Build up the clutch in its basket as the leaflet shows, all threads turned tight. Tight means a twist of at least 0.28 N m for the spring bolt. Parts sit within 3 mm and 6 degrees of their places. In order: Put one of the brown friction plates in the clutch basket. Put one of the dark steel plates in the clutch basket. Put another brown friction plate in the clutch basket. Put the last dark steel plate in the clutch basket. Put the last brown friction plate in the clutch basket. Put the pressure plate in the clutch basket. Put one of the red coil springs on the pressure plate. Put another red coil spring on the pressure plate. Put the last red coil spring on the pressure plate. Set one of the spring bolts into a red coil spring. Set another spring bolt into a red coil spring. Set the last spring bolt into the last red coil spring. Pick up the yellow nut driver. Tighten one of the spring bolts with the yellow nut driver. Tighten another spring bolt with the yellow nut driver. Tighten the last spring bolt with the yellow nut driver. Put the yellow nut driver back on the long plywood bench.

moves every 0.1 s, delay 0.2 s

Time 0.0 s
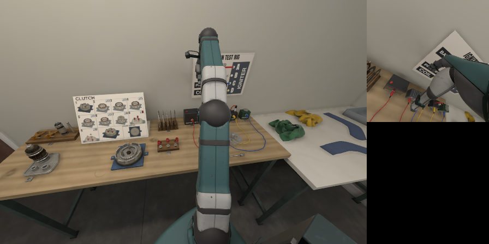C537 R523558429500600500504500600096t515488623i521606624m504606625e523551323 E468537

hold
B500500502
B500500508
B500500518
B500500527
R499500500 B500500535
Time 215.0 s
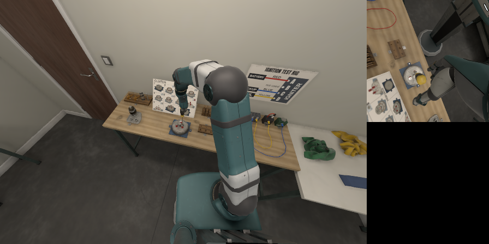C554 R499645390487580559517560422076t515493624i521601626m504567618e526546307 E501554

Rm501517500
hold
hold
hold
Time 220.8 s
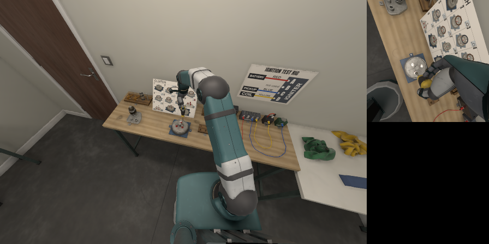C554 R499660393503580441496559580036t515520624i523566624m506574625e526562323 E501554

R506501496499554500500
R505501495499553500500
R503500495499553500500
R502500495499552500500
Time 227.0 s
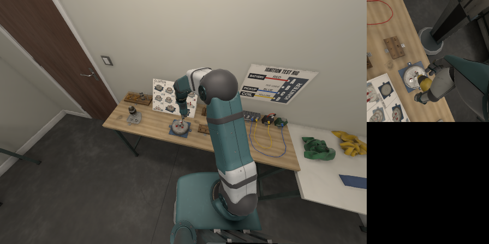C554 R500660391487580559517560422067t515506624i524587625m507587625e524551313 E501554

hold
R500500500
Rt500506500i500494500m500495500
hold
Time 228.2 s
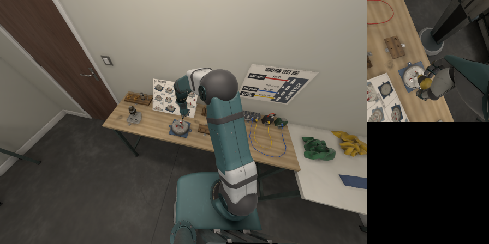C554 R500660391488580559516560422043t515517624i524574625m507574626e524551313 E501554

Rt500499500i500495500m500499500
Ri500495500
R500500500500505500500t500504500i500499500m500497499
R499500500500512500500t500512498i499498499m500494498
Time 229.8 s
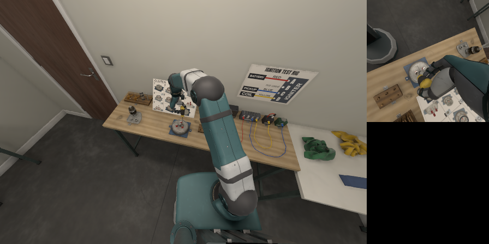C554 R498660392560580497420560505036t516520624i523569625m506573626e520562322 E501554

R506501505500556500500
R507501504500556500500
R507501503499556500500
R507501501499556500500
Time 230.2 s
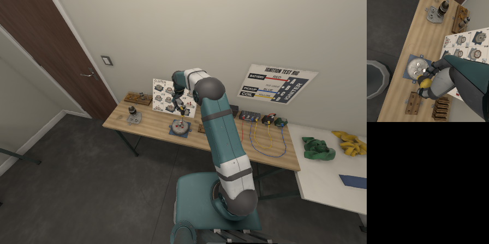C554 R499660393538580454450559563036t516520624i523569625m506573626e522564324 E501554

R508501500499555500500t500514498
R508500498499555500500
R507500497499555500500
R506501496499554500500
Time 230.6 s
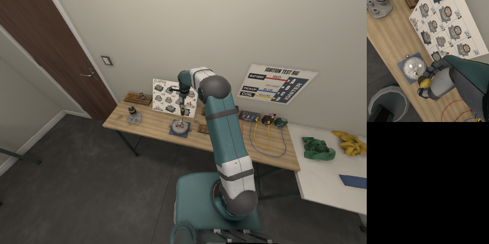C554 R499660393491581441511559580036t515520624i523569625m506573626e526561323 E501554

R505501495498553500500
R504501495498553500500
R503501494499552500500
R502501493499551500500
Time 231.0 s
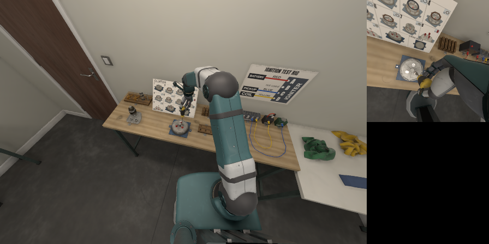C554 R500660392451580466565560547036t515520624i523569625m506573626e529556319 E501554

R501501493499551500500
R499501494499550500500
R497501494499549500500
R497501495500549500500
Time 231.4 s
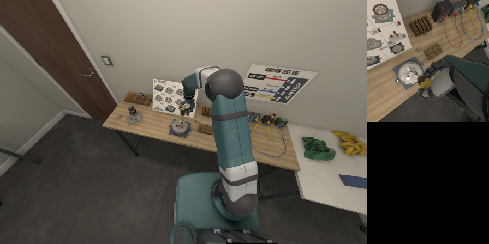C554 R501660392440580509579560489036t515520624i523569625m506573626e528552315 E501554

R496501496500546500500
R496501496500541500500
R496501498500534500500
R497500499501525500500
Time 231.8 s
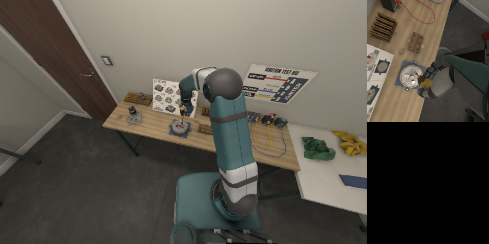C554 R500660391459580543555560441036t515520624i523569625m506572626e526551313 E501554

R497500500501516500500
hold
Rt502511498i500495499m499490497
R500501501t502509499i500496499m500491497
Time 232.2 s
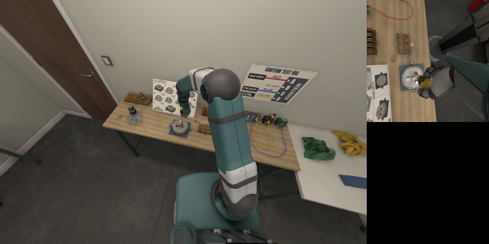C554 R500660391472580552538559429036t515520624i523569625m506573626e525551313 E501554

Rm500491497
Rt501511498
Rt500506499i500498500m500495499
Rt500501500i500500501m499500500
Rt500498500i500502500m500502500
Rt500496500i500504500m500505500
Rt500490500i500514500m500511500
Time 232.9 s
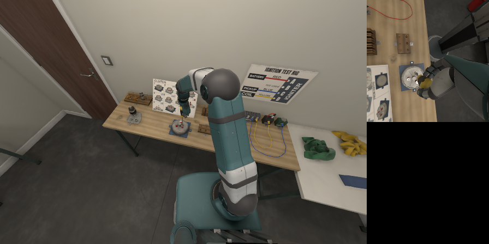C554 R500660391471580553538560429039t515518624i524570626m506573626e525551313 E501554

Rt500486500i500518500m500513500
R501499500500495500500t500492500i500512500
R502499501500488500500
R502500502500479500500
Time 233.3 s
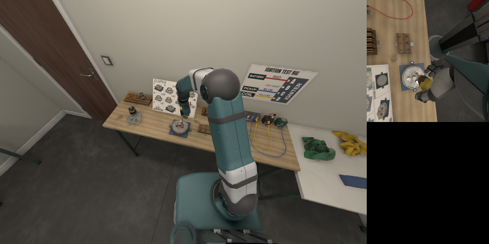C554 R500660391470580552540560431066t515506624i524587626m506586626e525551313 E501554

R503500503500471500500
R503499503500463500500
R503499504500456500500
R502500505500452500500
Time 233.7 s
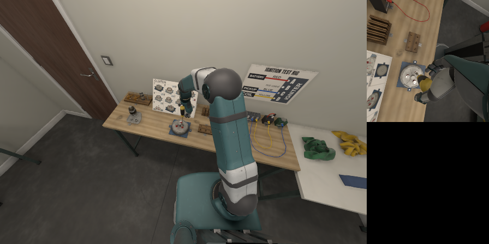C554 R500660391451580535565560453067t515506624i524588626m506587626e527551314 E501554

R501500505500451500500
R500500505501450500500
R500500505501449500500
R498500505500448500500
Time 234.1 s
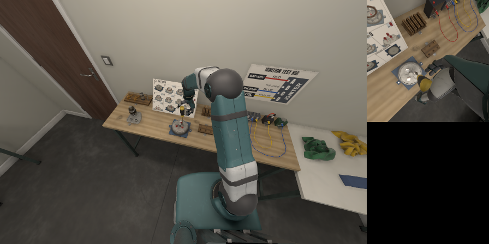C554 R500660392440580494579560508067t515506624i524588626m506587626e529553317 E501554

R497499505500448500500
R496500505500448500500
R495500503500447500500
R494500502500446500500
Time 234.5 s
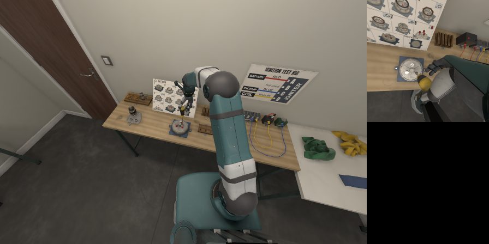C554 R500660392462580454551560561067t515506624i524588626m506587626e528558321 E501554

R494500501500446500500
R494500500501445500500
R495500499501444500500
R495500498500444500500
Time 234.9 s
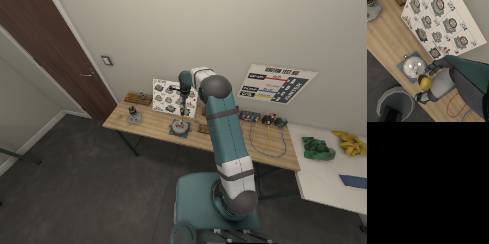C554 R499660392507580440490560579067t515506624i524588626m506587626e525563324 E501554

R495500496500444500500
R496500495500445500500
R497499494500445500500
R498499494500444500500
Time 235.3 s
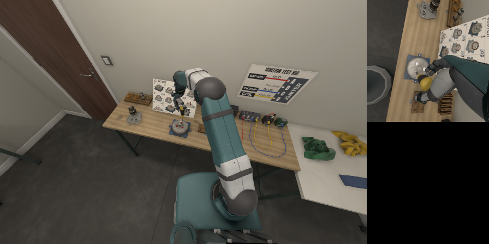C554 R499660392549580466435560546067t515506624i524588626m506587626e521564323 E501554

R499500494500444500500
R501500494500445500500
R502500495500446500500
R503500495499447500500
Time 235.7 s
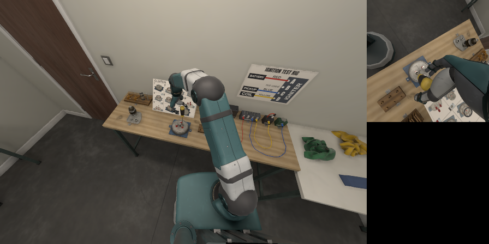C554 R499660391559580513422560484067t515506624i524588626m506587626e520560320 E501554

R504500495499448500500
R505500496500448500500
R505500497500448500500
R505499498500452500500
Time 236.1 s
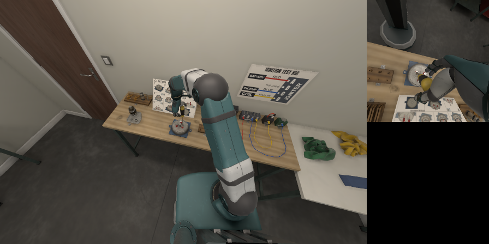C554 R499660391532580551457560433067t515506624i524588626m506587626e521555315 E501554

R505499500500458500500
R504500500500465500500
R503500500500474500500
R502500500500484500500
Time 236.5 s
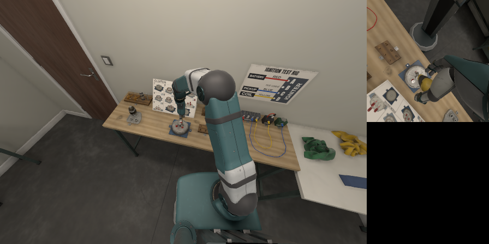C554 R500660391496580560505561421067t515506624i524588626m506587626e523552313 E501554

hold
hold
hold
Rt500506500i500497500m500495500
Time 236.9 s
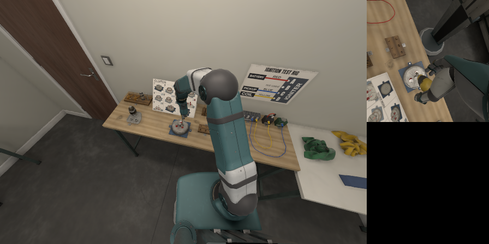C554 R500660391487580559517561422067t515506624i524588626m506587626e524551313 E501554

hold
Rt500505500i500497500m500495500
Rt500504500i500497500m500495500
R500500500500501500500t500504500i500496500m500494500
Rt500504500i500496500m500494500
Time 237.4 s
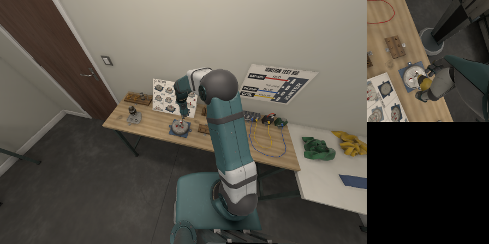C554 R500660391487580559516561422056t515512624i524584626m506581626e524551313 E501554

Rt500504500i500496500m500494500
R500500500500501500500t500504500i500495500m500494500
Rt500504500i500494500m500494500
Rt500499500i500494500m500499500
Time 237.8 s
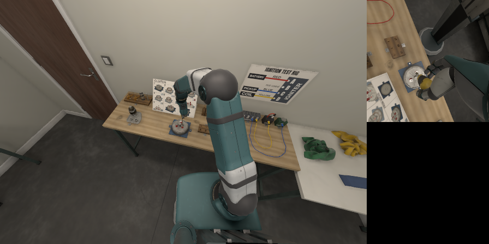C554 R500660391488580559515561422045t515517624i524579626m506574626e524551313 E501554

R500500500500501500500i500493500m500499499
R500500500500502500500i500493500
R499500500500508500500i500493500
R498500500500516500500t500504499i499497499m500498499
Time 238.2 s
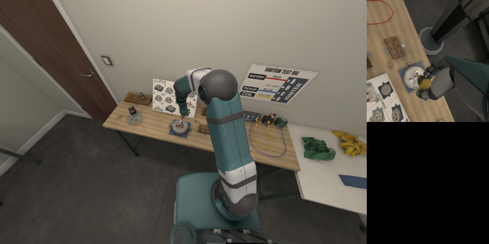C554 R500660391489580559514560422042t515515625i524571626m506573625e524551313 E501554

R497500500500526500500t501511499i499496499m500496499
R496500501500534500500t502517498i499494498m500493498
R495500502500542500500t501512499i499494499m500494499
R495501503500548500500t501512498i499493498m500492498
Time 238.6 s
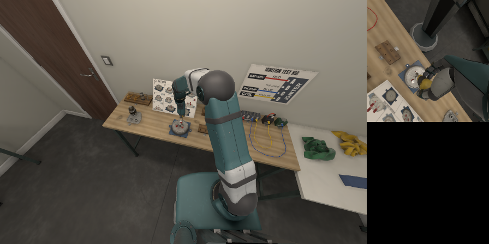C554 R499660391511580559485560421039t515518624i524569626m506573625e522553314 E501554

R495501504501551500500t501513498m500491498
R496501505501552500500t501515498i499492498
R498501505501553500500
R500501506501554500500
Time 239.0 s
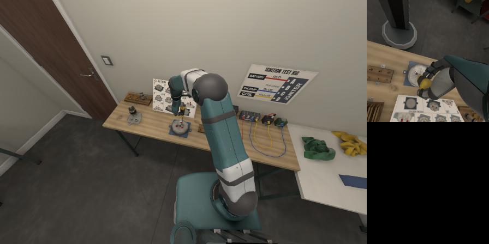C554 R498660391548580536436560452038t515518624i524569625m506573625e520558318 E501554

R501501506501554500500m500490497
R502501507500554500500
R503501506500555500500
R504501506500556500500
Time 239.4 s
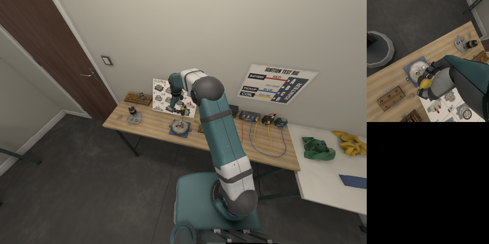C554 R498660392559580490421560513038t515518624i524569625m506573625e520563322 E501554

R506501505500556500500
R507501503500556500500
R507500502500556500500
R507500501499556500500t502515497
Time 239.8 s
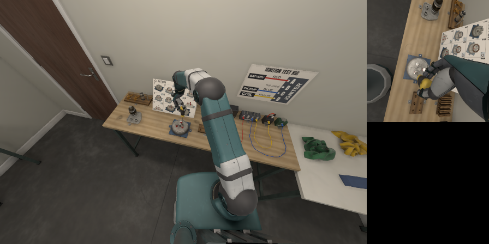C554 R499660393533580450456560567038t515518624i524569625m507573625e523564324 E501554

R507501500499555500500
R507501498499555500500
R507500497499555500500
R506500496499554500500
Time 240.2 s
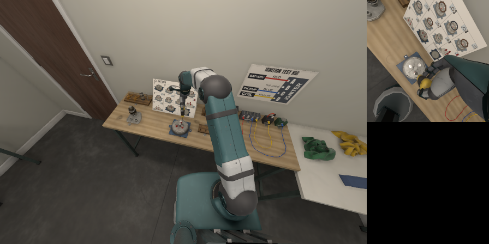C554 R500660393485580442520560578038t515519624i524569625m507573625e527561323 E501554

R504500495499553500500
R503500495499552500500
R502501494499551500500
R501500494499551500500
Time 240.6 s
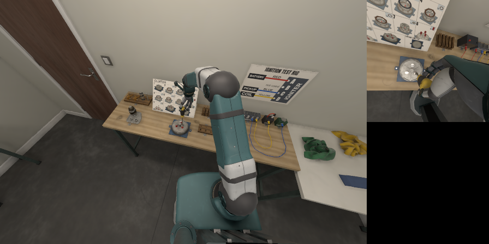C554 R500660392448580471569560540037t515519624i524569625m507573625e529556319 E501554

R500500494499550500500
R498500495500550500500
R497500495500549500500
R496500495500548500500
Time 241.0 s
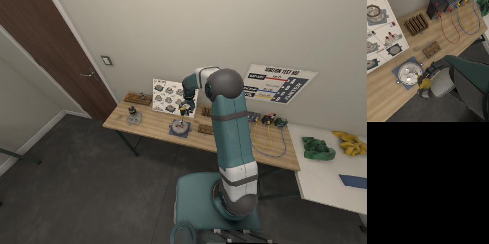C554 R501661391441580514578560482037t515519624i524569625m507573625e528552315 E501554

R496500496500544500500t503514498i498492498
R496500498500538500500
R497500499500529500500
R498500500501521500500
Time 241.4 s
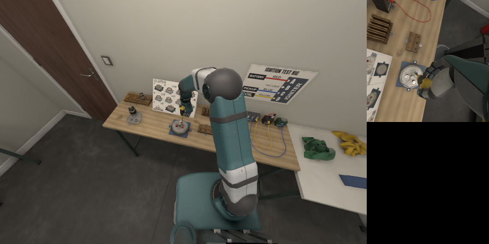C554 R500661391462580546551560438037t516519624i524569625m507573625e526551313 E501554

R499500500501511500500t501512498i499493498
Rt501509499i499494499m500492498
hold
hold
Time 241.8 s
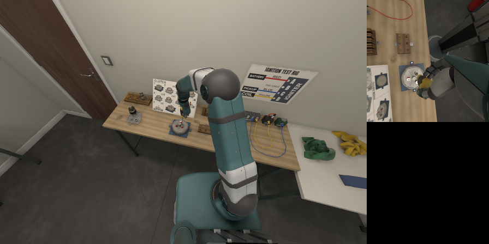C554 R500661391472580552538560429038t516519624i524570626m506573625e525551313 E501554

Rt500505499i500497499m500496499
Rt500501500i500500499m500501500
Rt500498500i500502500m500502500
Rt500496500i500504500m500505500
Rt500490500i500514500m500511500
R500500501500498500500t500487500i499517500m500513500
R501500501500492500500t499493500i499512500m500509500
